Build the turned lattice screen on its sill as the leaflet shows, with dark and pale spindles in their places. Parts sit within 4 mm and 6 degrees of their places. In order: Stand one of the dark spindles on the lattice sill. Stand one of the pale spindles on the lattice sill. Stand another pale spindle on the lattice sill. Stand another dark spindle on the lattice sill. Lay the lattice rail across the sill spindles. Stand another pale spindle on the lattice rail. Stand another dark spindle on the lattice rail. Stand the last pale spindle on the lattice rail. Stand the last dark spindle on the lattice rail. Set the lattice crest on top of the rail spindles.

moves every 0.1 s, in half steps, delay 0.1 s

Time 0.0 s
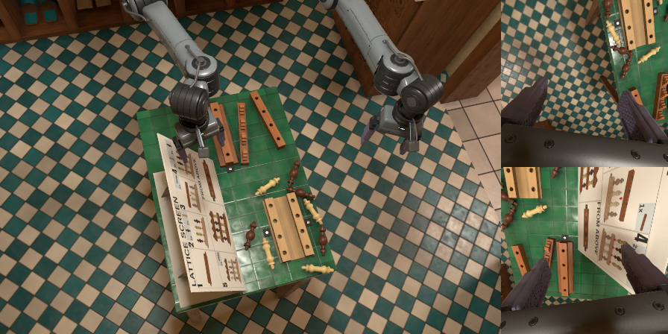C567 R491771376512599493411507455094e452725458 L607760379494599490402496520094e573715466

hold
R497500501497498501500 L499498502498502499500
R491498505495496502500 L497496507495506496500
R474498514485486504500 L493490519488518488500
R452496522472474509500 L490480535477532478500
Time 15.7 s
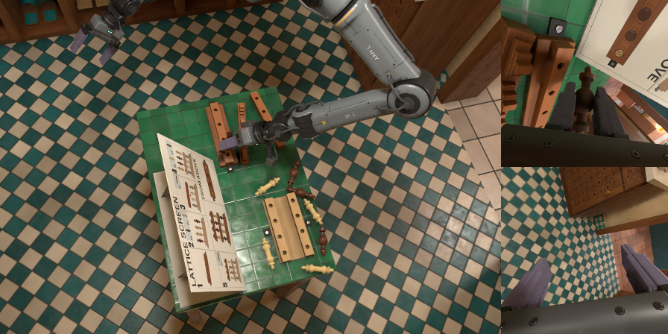C567 R395810472440564452434427485094e484753565 L504817409428569510436441451026e610720393

L474488617568498472500e467540492
L477490606557498467500
L481494594547498466500
L487506567533498473500
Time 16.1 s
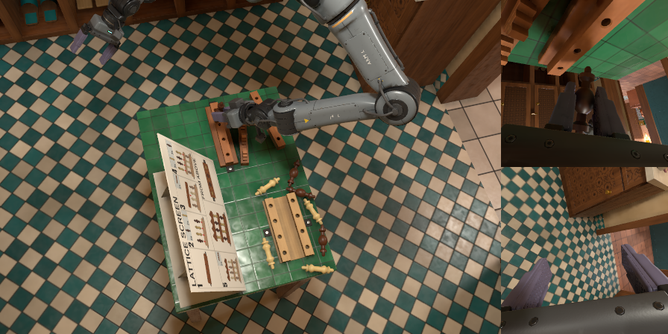C567 R395810472440564452434427485094e484753566 L499815433442570542430484430026e602730393

L491518539517500482500
L496520517506500491500
L498514504
L502508499500500500500
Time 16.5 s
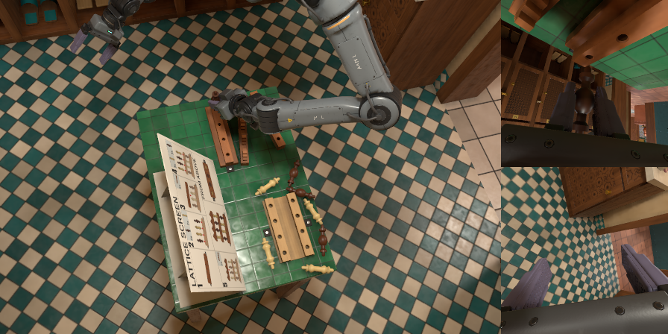C567 R395810472440564452434427485094e484753565 L497818441450571550430500429026e598735394

hold
hold
hold
L499502498
L501506497
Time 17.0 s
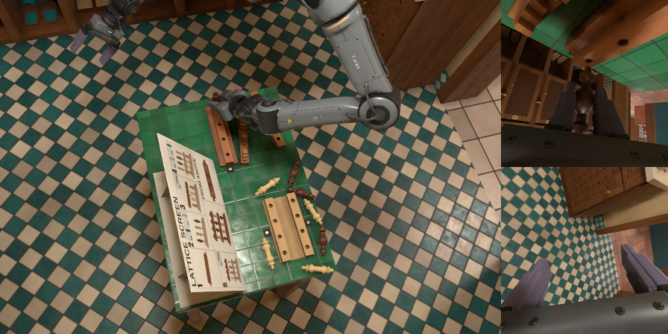C567 R395810472440564452434427485094e484753566 L497819441450571550430500429026e598735394

L501510497
L500512500
L500514500
L500514500
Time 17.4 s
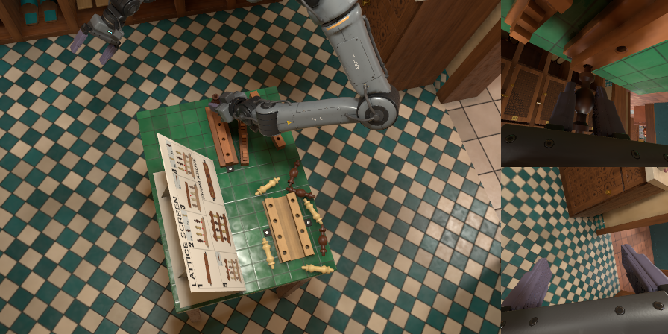C567 R395810472440564452434427485094e484753566 L497821441450571550430500429026e598736395

L500512500
L500512500
L500508500
hold
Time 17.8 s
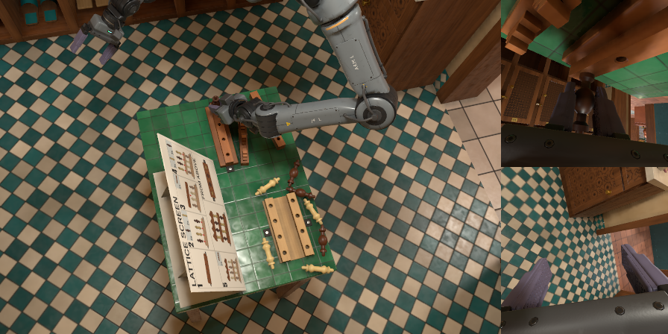C567 R395810472440564452434427485094e484753566 L497824441450571550430500429026e597738396

hold
L500500500500502500517
hold
hold
hold
